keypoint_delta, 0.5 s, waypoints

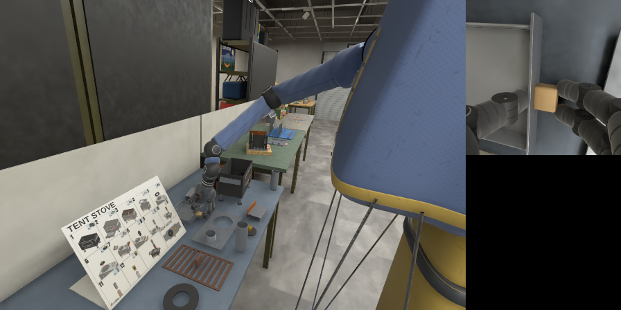R -144 690 1009, -24 97 8, 91 25 -32, 27, tips 0 -26 176, 15 24 177, -15 24 178. Base. Camera 721, 2 34 94, 100 -5 0

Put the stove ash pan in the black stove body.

R519444494516505495489497505t500525490i500480493m500480493 B500500500
